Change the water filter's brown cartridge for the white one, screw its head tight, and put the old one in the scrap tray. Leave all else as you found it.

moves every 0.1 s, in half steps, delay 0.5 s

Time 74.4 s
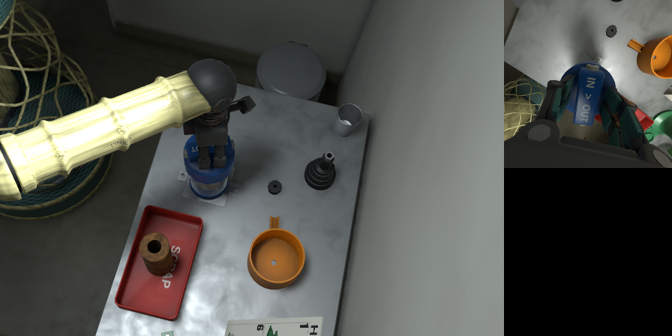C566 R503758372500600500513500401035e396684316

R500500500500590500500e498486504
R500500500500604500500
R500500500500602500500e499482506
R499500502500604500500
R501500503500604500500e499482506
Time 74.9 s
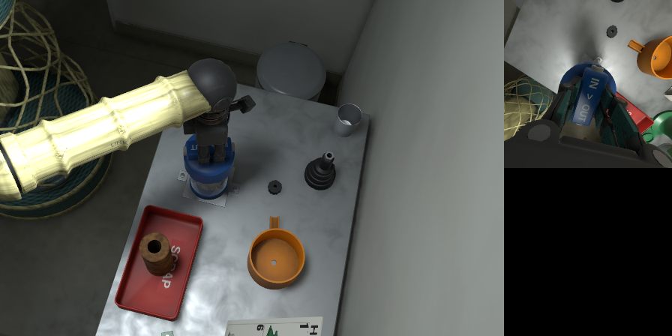C566 R503758372500600500509500400034e396683316

R501500503501604498500
R501500503501604498500e499480506
R501500503501604498500
R501500503501604498500e500480509
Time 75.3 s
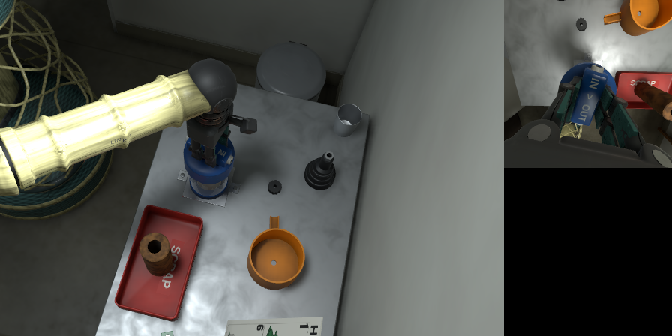C566 R503758371500600500436500423034e396679318

R503500503501604498500
R503500503501604498500e502478512
R503500503501604498500
R505500504501604498500e502476512
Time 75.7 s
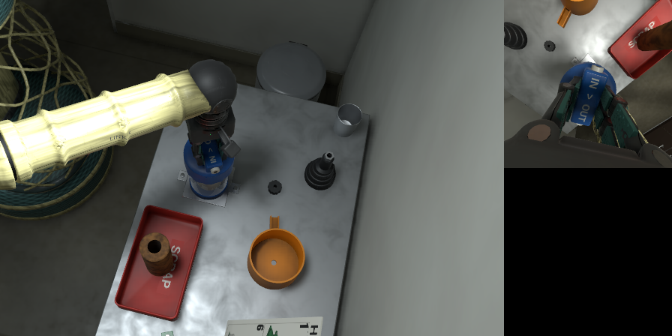C566 R502758371500600500400500493034e396674320

R506500502499604497500
R506500502499604497500e503474514
R506500502499604497500
R506500502498604499500e504468521
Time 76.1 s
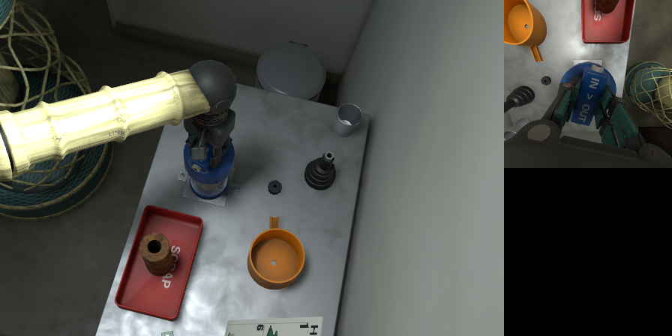C566 R502759371499600500425500566034e396668322

R506500501498604499500
R506500501498606499500e505466524
R506500501498604499500
R504500500498604499500e507462529
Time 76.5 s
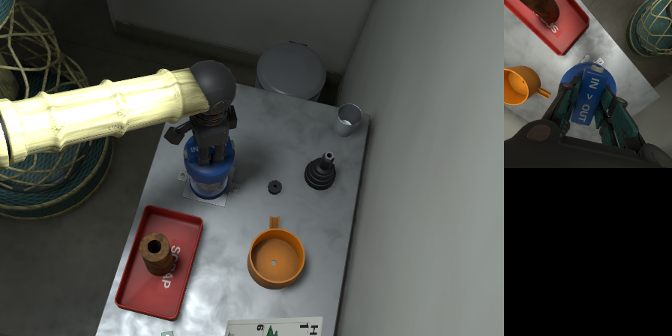C566 R502759371499600500495500600034e397663326

R504500500498602499500
R504500500500586500500e507466529
R504500500500570500500
R504500500500556500500e506480520
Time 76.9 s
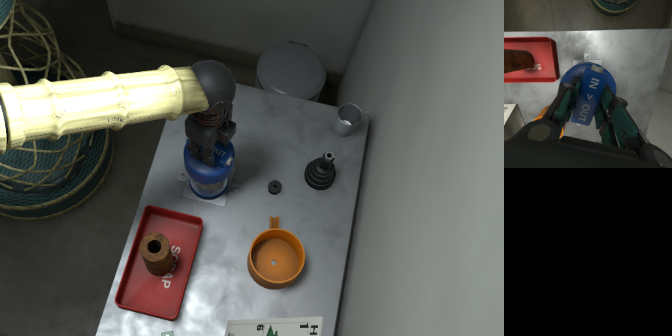C566 R502759372500600500567500574034e398655331

R503500499500546500500
R503500499500538500500e505488513
R503500499500530500500
R503500499500522500500
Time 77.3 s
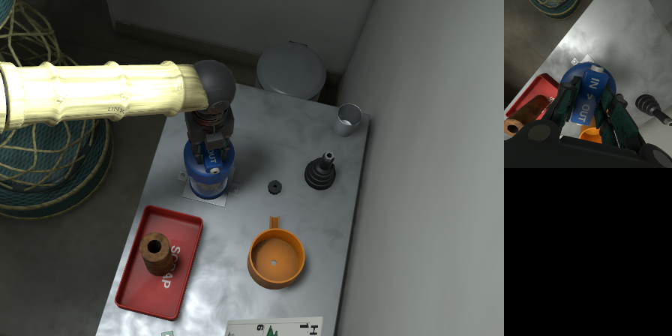C566 R502759372500600500599500513034e399648337

R503500499500516500500
R503500499500510500500
hold
hold
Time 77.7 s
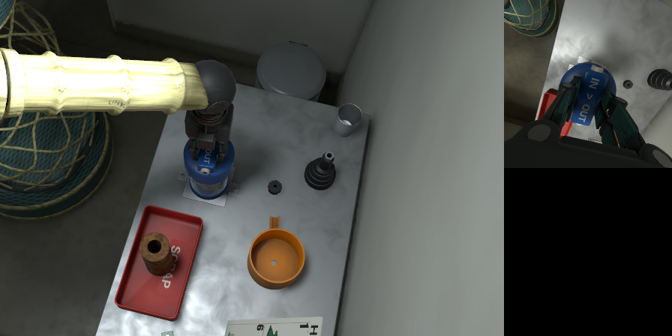C566 R502759372500600500598500481034e400645340

R503496499500504500536
R503492499500500500540
R502482501500500500540e494498498
R499470502500502500540e489492500
R499442502500502500536e481480503
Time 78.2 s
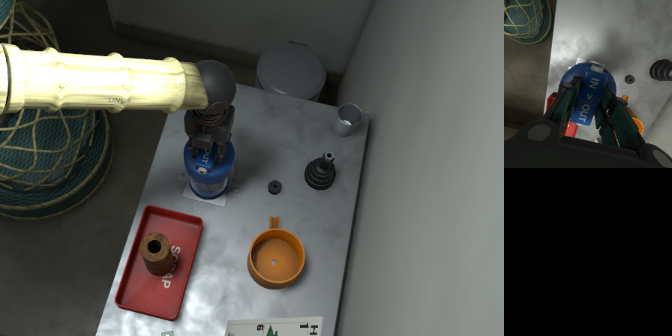C566 R502759372500600500596500474034e400644341

R499418502e473472506
R499402502e470466509
R499402502e472468510
R500418500e479476508
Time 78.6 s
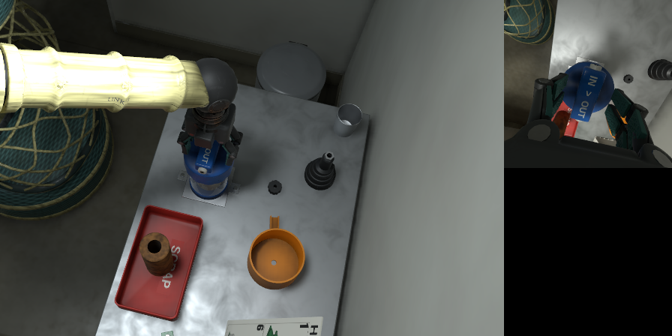C566 R503755371500600500597500474088e398643340

R500442500e486484507
R502468501e494490504
R502482501e497494503
hold
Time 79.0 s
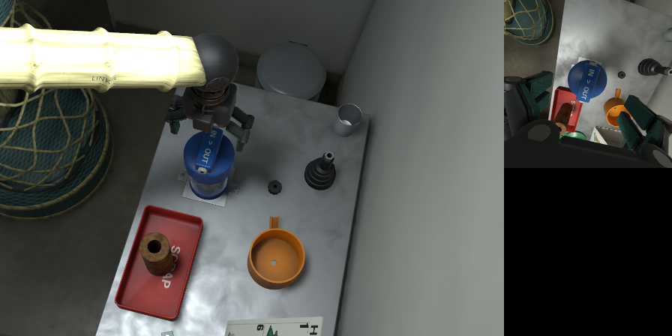C566 R502736371501600500596500473112e392636342

hold
hold
hold
hold
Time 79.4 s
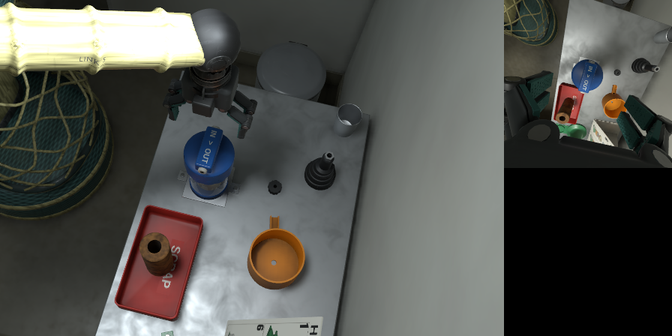C566 R503727372500600500596500473112e390634343

hold
hold
hold
hold
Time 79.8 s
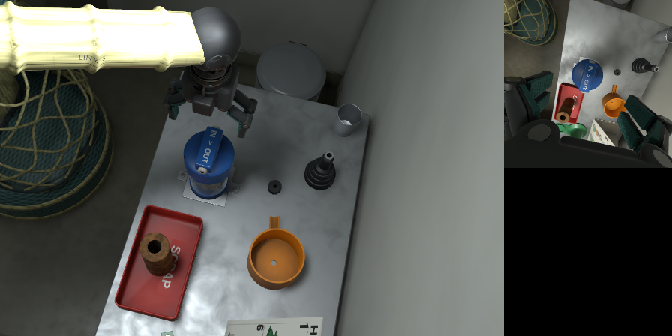C566 R503727371500600500596500473112e390634343

hold
hold
hold
hold
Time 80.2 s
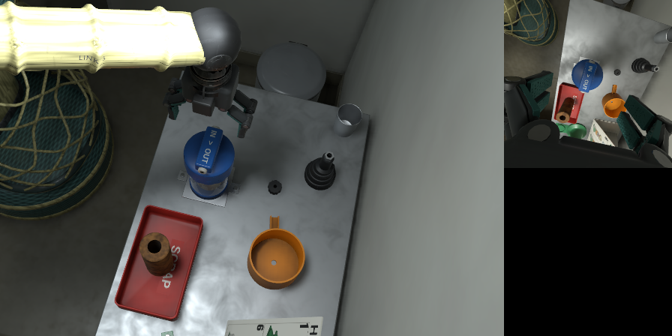C566 R503727371500600500596500473112e390634343

done
